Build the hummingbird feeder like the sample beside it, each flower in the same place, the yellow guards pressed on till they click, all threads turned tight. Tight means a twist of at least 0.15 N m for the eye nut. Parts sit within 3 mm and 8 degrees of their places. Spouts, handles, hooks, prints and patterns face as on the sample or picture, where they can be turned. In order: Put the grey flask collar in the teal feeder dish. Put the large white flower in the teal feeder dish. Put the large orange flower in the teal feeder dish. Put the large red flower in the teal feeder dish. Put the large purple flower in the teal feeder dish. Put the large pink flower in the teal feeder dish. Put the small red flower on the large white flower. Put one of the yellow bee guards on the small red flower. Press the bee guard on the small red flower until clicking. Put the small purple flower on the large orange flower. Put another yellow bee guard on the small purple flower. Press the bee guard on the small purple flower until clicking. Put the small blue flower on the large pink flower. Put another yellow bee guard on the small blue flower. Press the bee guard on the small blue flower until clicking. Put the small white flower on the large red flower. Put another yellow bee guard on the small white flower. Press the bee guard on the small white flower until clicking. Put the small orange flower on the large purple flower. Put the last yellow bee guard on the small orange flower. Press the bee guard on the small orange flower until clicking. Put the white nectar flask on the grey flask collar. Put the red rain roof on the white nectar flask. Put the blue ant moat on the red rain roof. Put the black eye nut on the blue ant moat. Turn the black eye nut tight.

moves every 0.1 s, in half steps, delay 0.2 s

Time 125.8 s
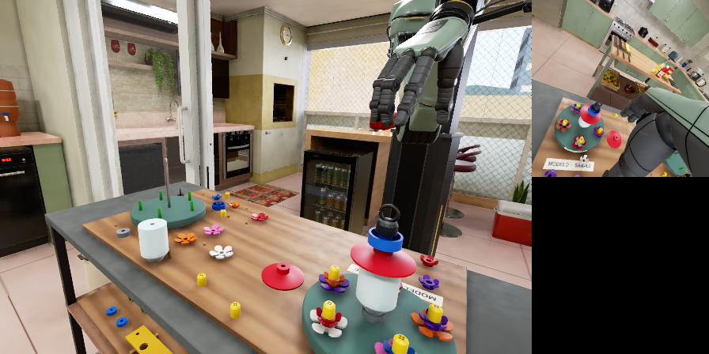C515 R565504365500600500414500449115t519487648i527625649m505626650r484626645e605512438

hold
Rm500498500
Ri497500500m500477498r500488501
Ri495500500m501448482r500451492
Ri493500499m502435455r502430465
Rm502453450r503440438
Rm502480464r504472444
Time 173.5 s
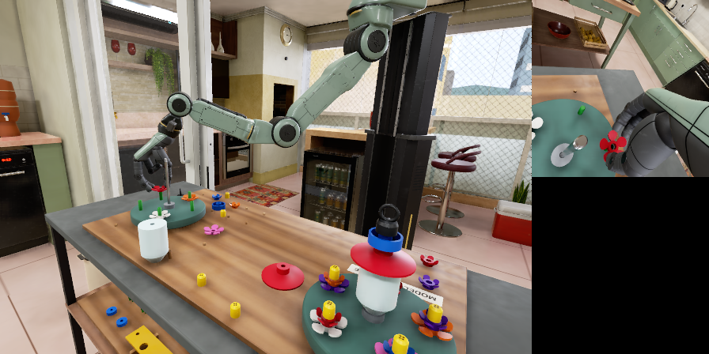C515 R414565451518598501402518496034t519528649i531582650m508582649r486550569e513523479

R500524500
R500520500
R500516500
R500510500
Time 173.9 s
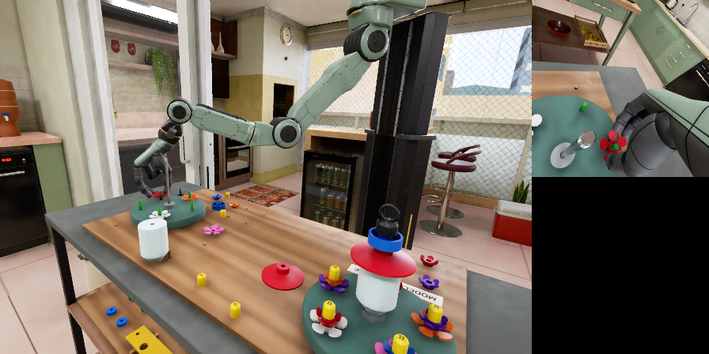C515 R413570451518598501402518496034t519528649i531581650m508582649r486550569e514524479

hold
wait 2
Rt500504500i500498500m500499500
Rt500501500i500499500m500499500
R500498500t500499500i500501500m500501500
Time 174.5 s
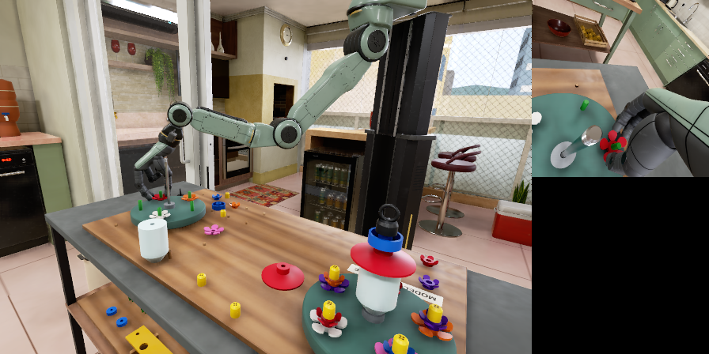C515 R413571451518598501402518496034t519528649i531581650m508582649r486550569e514524479

hold
Rt500499500i500502500m500502500
Rt500498500i500502500m500502500
Ri500504500m500503500r500499504
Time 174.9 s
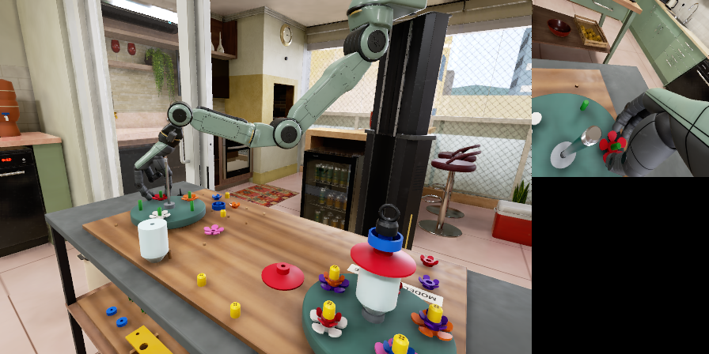C515 R413571451518598501402518496036t519527649i531582650m508582649r486550569e514524479

Rt501499500r500499506
Ri499502500r500499507
Rr500499506
hold
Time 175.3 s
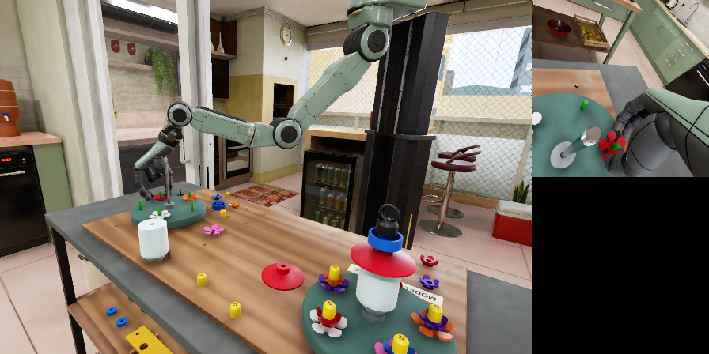C515 R413571451518598501402518496041t519526649i531586650m508585649r487549574e514524479

R500498500r500500503
R503484499
R504462500500496500500r500500501
R521450504500490500500
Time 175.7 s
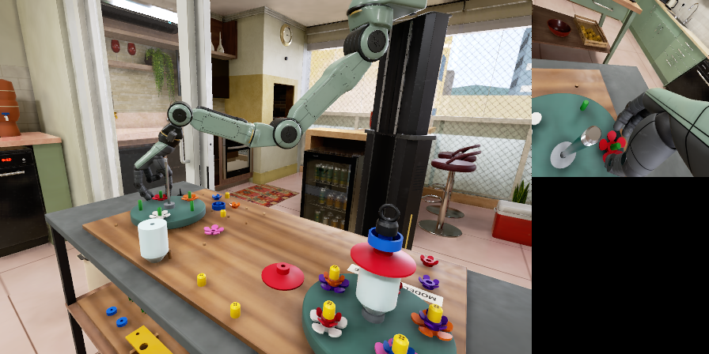C515 R413571451518598501402518496041t519526649i530586650m508585649r487549579e514524479

R551452510500482500500
R578466515500474500500
R594482519500470500500
R602496520501470498500
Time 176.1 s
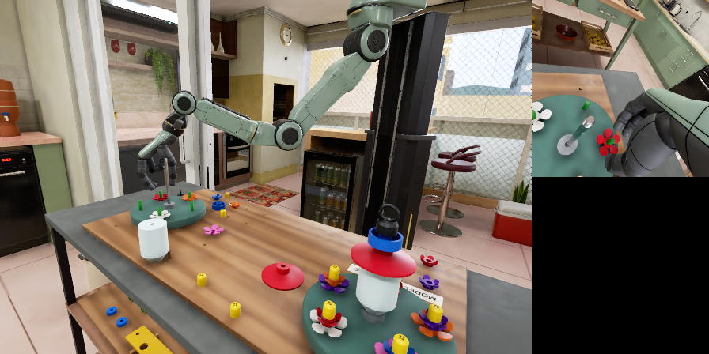C515 R421561452517599503402517486041t519526649i530586650m508586649r487548580e520529481

R604504520500470496500
R603506514500470496500
R604508508499470497500
R605508497501470498500
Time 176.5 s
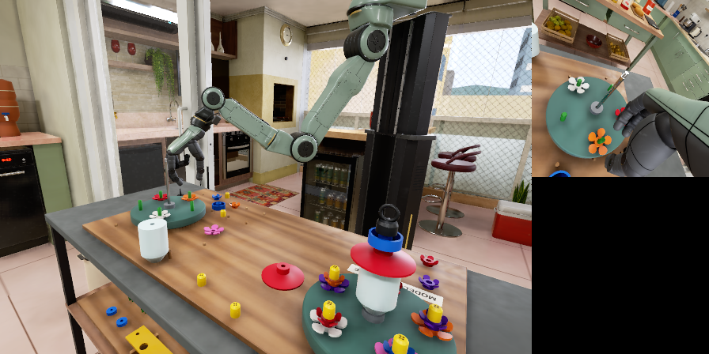C515 R443559456515599506408517464041t519526649i530586650m508586649r487548580e536540486

R607506485502470496500
R602506471500468496500
R595508459499468497500
R592508448499470497500
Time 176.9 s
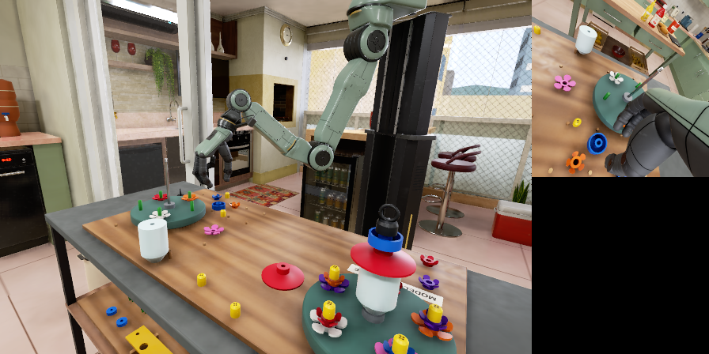C515 R469561454513599511421517442041t519526649i530586650m508586649r487548580e551546489

R588508442501470498500
R585508435501470498500
R584508433499470497500
R582506432499470497500
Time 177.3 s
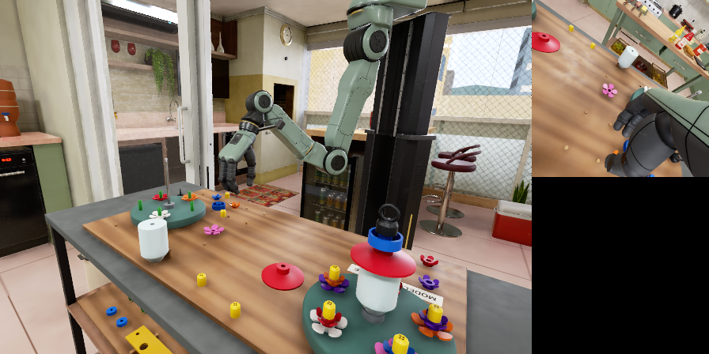C515 R486562444510599514434517427041t519526649i530586650m508586649r487548580e562549489

R582506432499470497500
R582508432499470497500
R581508429499470497500
R581506429499470497500
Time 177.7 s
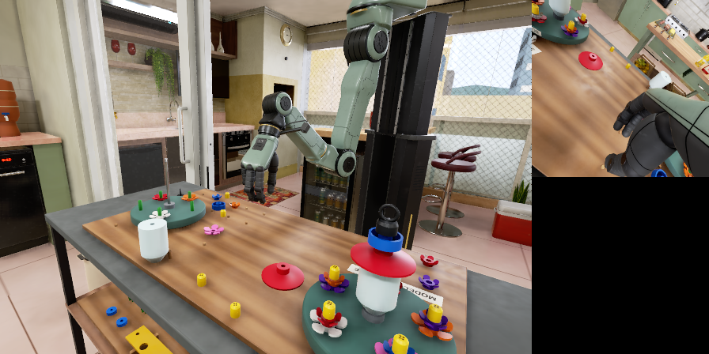C515 R506564427507598516455518413041t519526649i530586650m508586649r487548580e568550488

R580506431498470499500
R580506431498470499500
R580508431499470497500
R580508431499470497500
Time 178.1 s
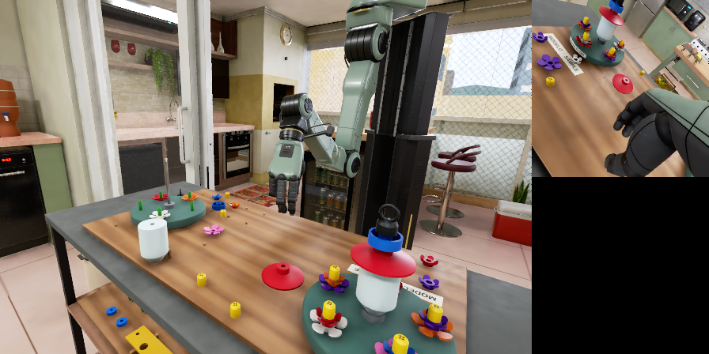C515 R523565412503598518476518405041t519526649i530586650m508586649r487548580e571550485

R580506431498470499500
R581506429498470499500
R583506430499470497500
R580506431497470496500
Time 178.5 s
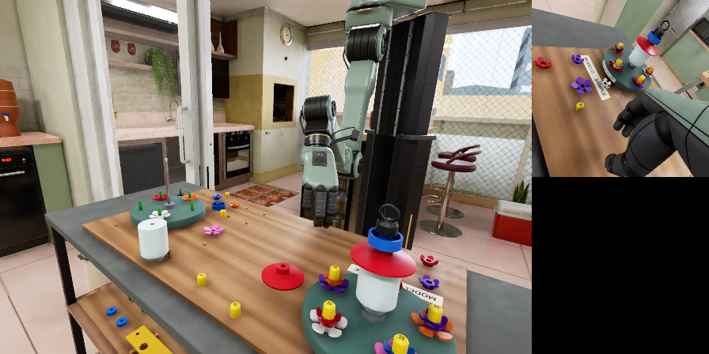C515 R539566399500598519495519402041t519526649i530586650m508586649r487548580e572549480

R577508434496470498500
R571508440498472499500
R563510447498478499500
R549514457498482499500
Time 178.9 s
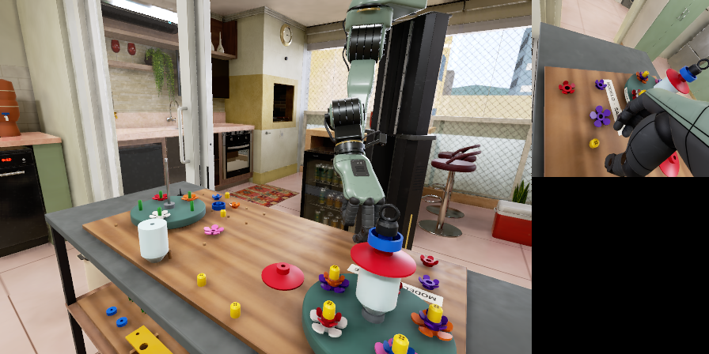C515 R556567384496598518518518403041t519526649i530586650m508586649r487548580e573548471

R532522472499486497500
R517520484499492497500
R507510495
R503502499
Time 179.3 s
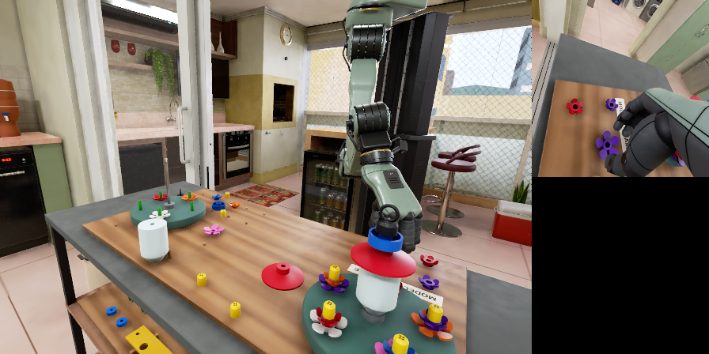C515 R565571376494598518530518406041t519526649i530586650m508586649r487548580e574547467

hold
hold
R497512501
R496526500
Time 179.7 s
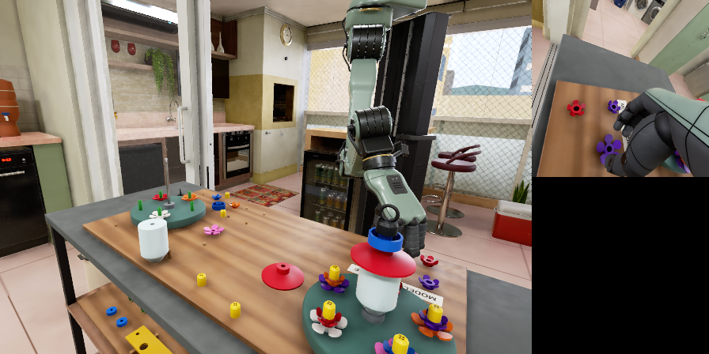C515 R565572376495598517531518407041t519526649i530586650m508586649r487548580e574547468

R497530501
R499526502t500503500i500497500m500499501
R500518500t500507500i500494500m500496501
R500508500i500494500
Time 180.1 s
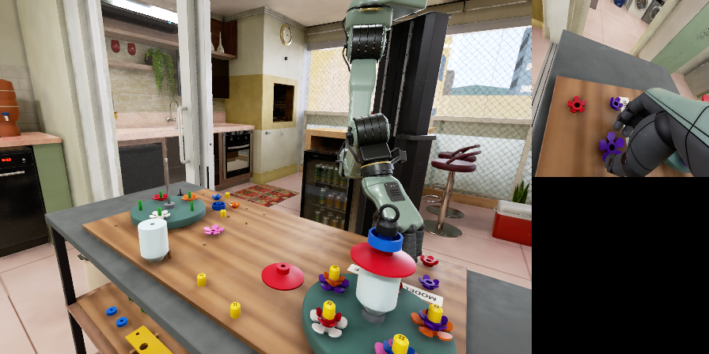C515 R565577376495598517531518407041t519526649i530586650m508586649r487548580e574547470

Rt500502500i500494500m500494500
Rt500504499i500498499m500498499
Rt501509498i500497499m500497498r500500497
Rt501511498r500500496
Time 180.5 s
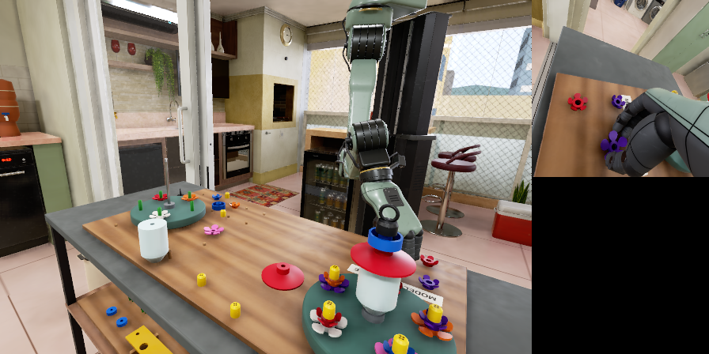C515 R565578376495598517531518406035t519528650i531581651m508582651r487548580e575548470

Ri500496499m500496499
Rr500500496
hold
Rr500500497
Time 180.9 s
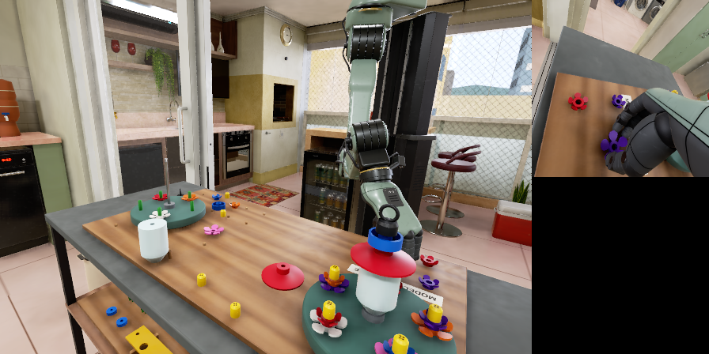C515 R565578376495598517531518406034t519528649i531581650m509582650r487549575e575548470

R497498501r500501497
R487482503500504500500
R473464504500508500500
R445464510499518502500r500501498
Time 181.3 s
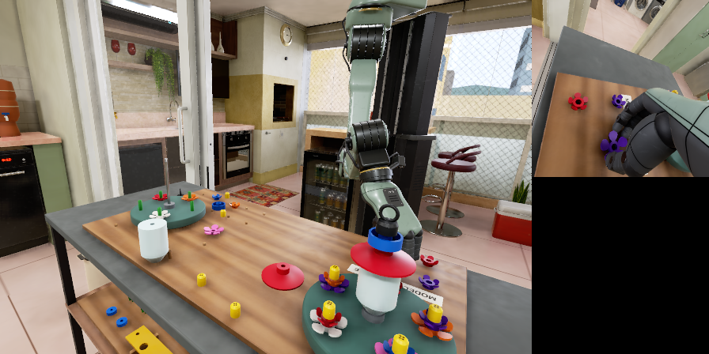C515 R564578376495598517530518406034t519528649i531581650m509582650r487549572e574547470

R418474516500528500500
R401480522500532500500
R395484521500534500500
R395488521500534500500
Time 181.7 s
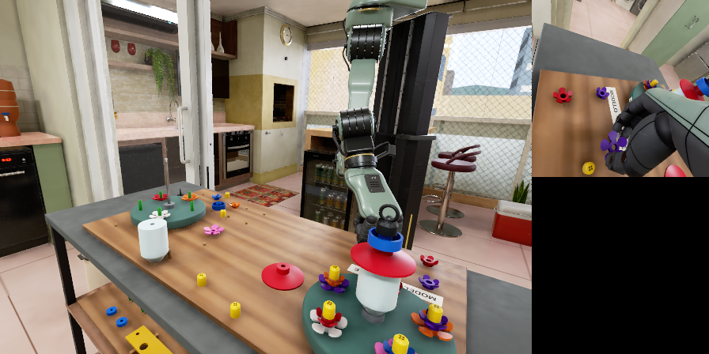C515 R550571379498598517515517403034t519528649i531581650m509582650r487550570e570547469

R395488521502534501500
R394488522501534503500
R394488522501534503500
R396488523501534503500
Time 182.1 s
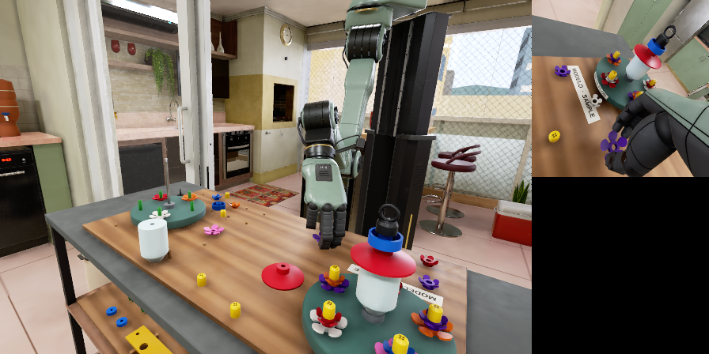C515 R524568384503598517486517403034t519528649i531581650m509582650r487550570e563546469

R396488523499532502500
R396488523499532502500
R395488525502534501500
R396488528502534501500
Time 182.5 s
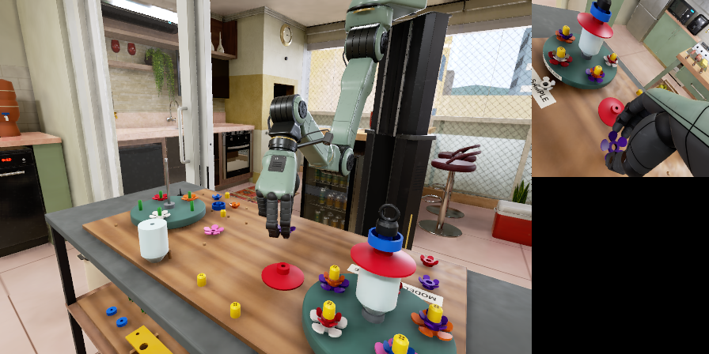C515 R501565389507598516462517409034t519528649i531581650m509582650r487550570e555543467

R397486530501534503500
R400486534499534502500
R402488538499534502500
R403488540501534503500
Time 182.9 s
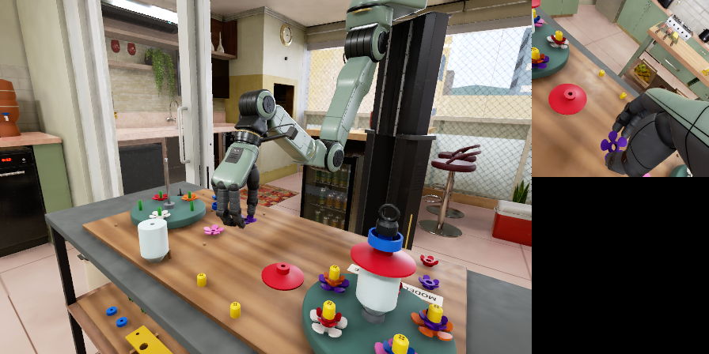C515 R479562396512598514439518423034t519528649i531581650m509582650r487550570e544539465

R402488542501534503500
R401488544501534503500
R403488545501534503500
R405488546500534500500
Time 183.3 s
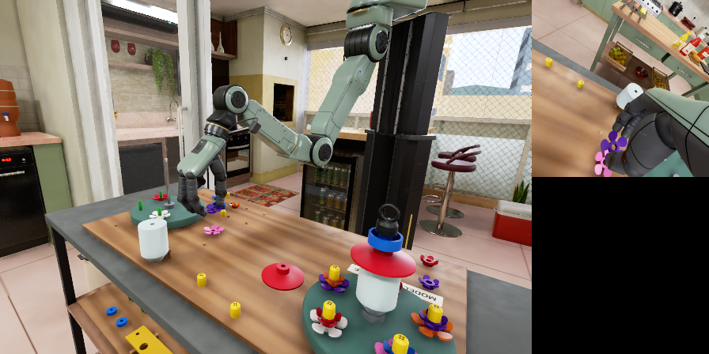C515 R460560404514598511423518439034t519528649i531581650m509582650r487550570e534534465

R405488546499532502500
R405486546501532503500
R405486546501534503500
R406488544501534503500
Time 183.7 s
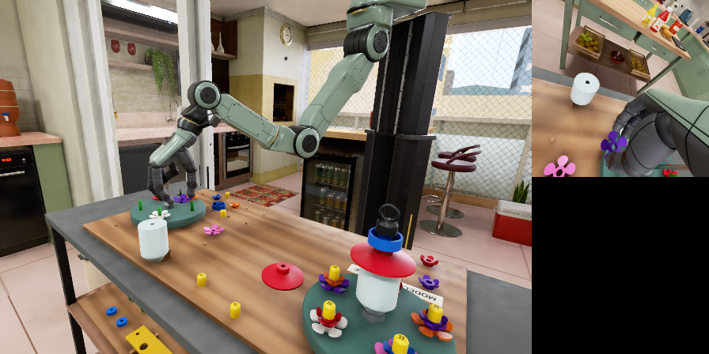C515 R438558414517598507410518460034t519528649i531581650m509582650r487550570e522526466

R411490542501532503500
R420490538499528502500
R433492531499524502500
R450498524501518503500
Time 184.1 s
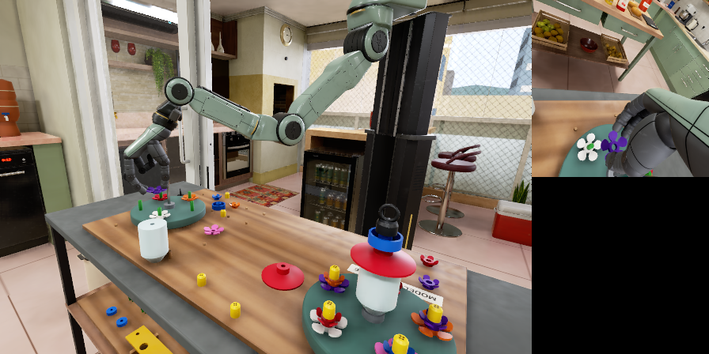C515 R418555424518598503403518484034t519528649i531581650m509582650r487550570e510515466

R465504516501510503500
R481504506501506503500
R493500501
hold
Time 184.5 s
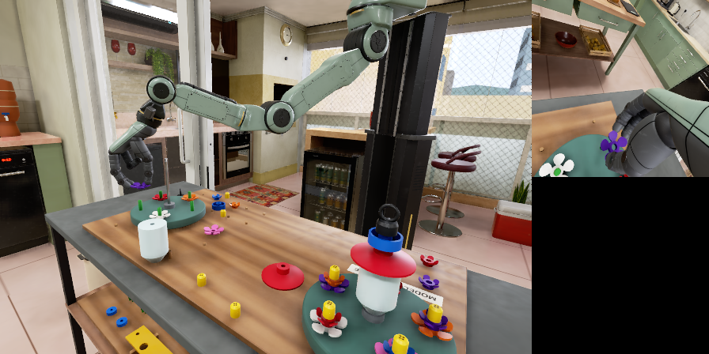C515 R408555429518598500402518496034t519528649i531581650m509582650r487550570e505509466

R500500500500500500500
hold
hold
R501510498500502500500
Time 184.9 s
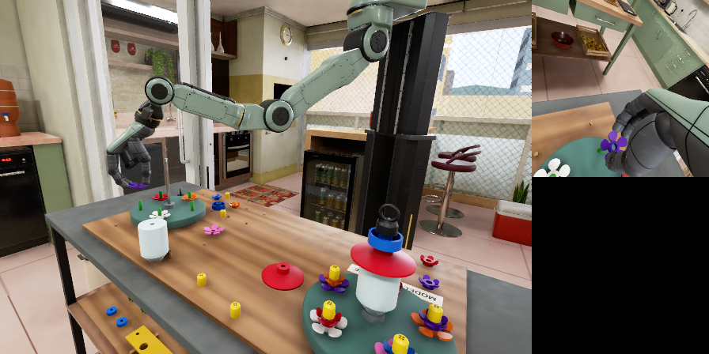C515 R407555429518598500402518497034t519528649i531581650m509582650r487550570e505509466

R501520498
R501524498500504500500t502510498
R501524498
R501526498500502500500
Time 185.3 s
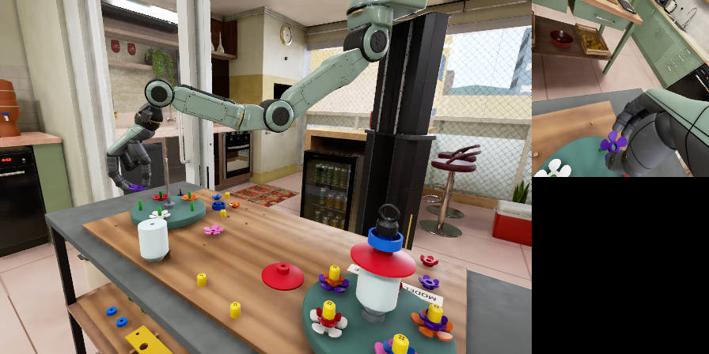C515 R407558429518598500402518498034t519528649i531581650m509582650r487550570e505509466

R500526500
R500522500
R500518500
R500520500
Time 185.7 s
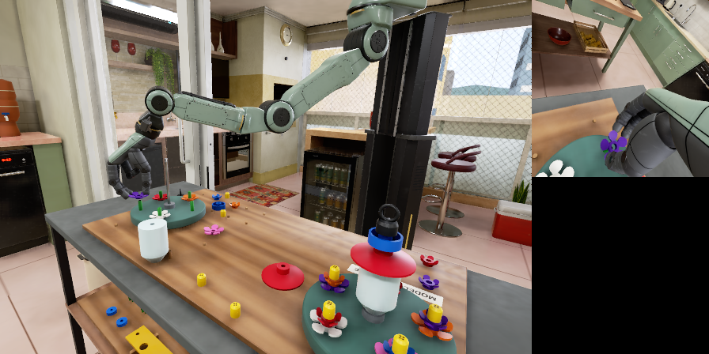C515 R407564429518598500402518500034t520528649i531581650m509582650r487550570e506510466

R500524500
R500524500
R500524500
R500516500
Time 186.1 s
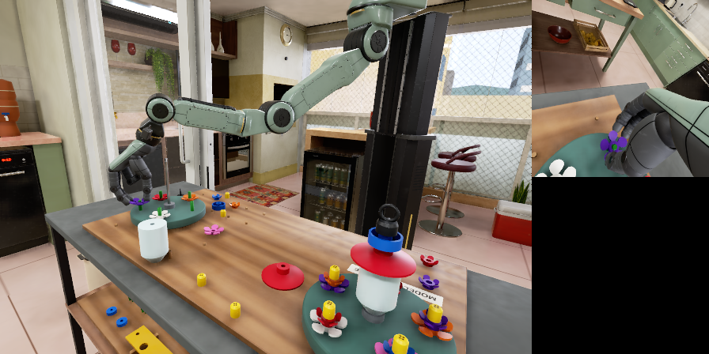C515 R407568429518598500402518499034t520528649i531581650m509582650r487550570e506510466

R500506500
hold
R500502500
hold
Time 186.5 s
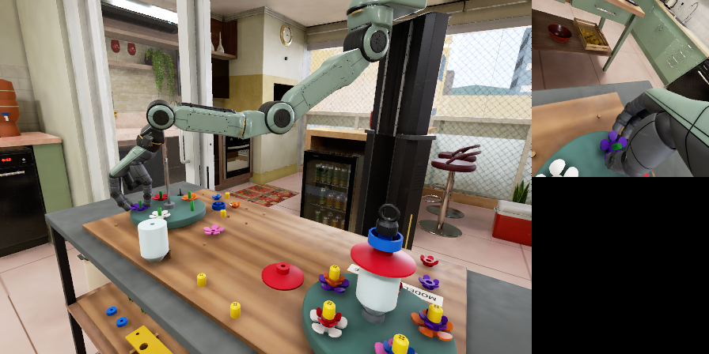C515 R407571429518598500402518500034t520528649i531581650m509582650r487550570e506510466

hold
R500500500t500508498i499497499m500497499
Rt500503500i500499500m500499500
R500498500t500499500i500501500m500501500
hold
Rt500499500i500501500m500501500
Rt500498500i500502500m500502500
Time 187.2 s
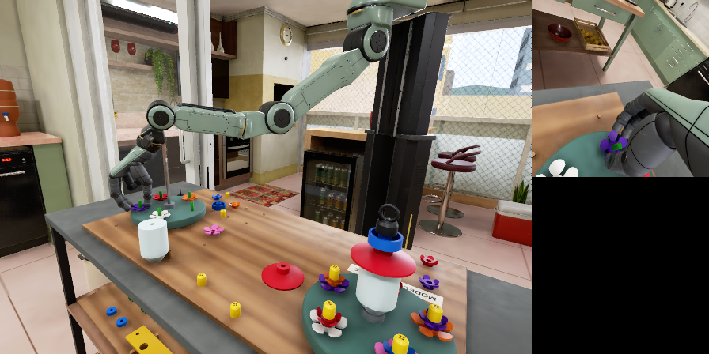C515 R407571429518598500402518500036t520527650i531582650m509582650r487550570e506510466

Rt500497500i500504500m500504500r500499502
Rr500499506
Rt500500499r500499507
Rr500499507
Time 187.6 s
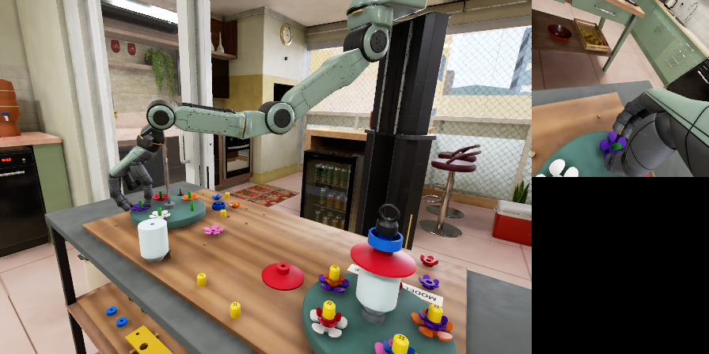C515 R407571429518598500402518500042t520525649i531586650m509586650r487549572e506510466

hold
R500498500
R500494500r500500501
R501474498r500500501
